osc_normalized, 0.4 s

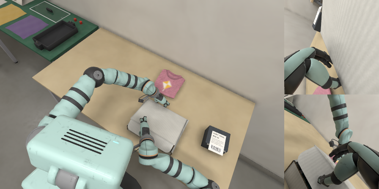R 396 34 945, 30 33 -89, 79 44 43, 54, tips 12 6 104, 18 72 106, 3 73 105. L 624 39 856, 29 4 -96, -15 99 0, 40, tips 13 -13 104, 18 -65 105, 3 -65 105. Base. Camera 104 -119 1745, 48 27 -84, 56 -82 5

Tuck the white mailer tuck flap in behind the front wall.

[0.021, 0.001, -0.026, 0.000, 0.000, 0.000, -0.35, 0.000, 0.000, 0.000, 0.000, 0.000, 0.000, 0.000, 0.000, 0.000, 0.000, 0.000, 0.000, 0.000, 0.000, 0.000, 0.00, 0.000, 0.000, 0.000, 0.000, 0.000, 0.000, 0.000, 0.000, 0.000, 0.000, 0.000, 0.000]
